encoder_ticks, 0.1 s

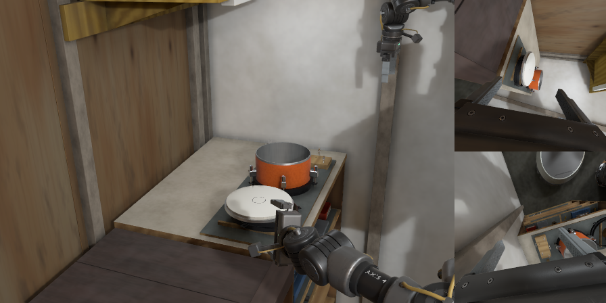R joints -16 141 21 102 -74 46 126, 435 -458 375, 0 0 -100, 0 100 0, 110. L joints 16 76 -22 117 -24 11 151, 526 334 186, 62 -72 -31, 8 -34 94, 110. Torso joints 691. Camera 133 1279 821, 44 -81 -39, -88 -46 -3
1866,3654,2289,3204,1206,2577,3481,110,2228,2909,1799,3383,1777,2169,3766,110,691

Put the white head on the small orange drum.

1866,3654,2289,3204,1205,2577,3481,110,2290,2818,1706,3387,1865,2124,3777,110,690
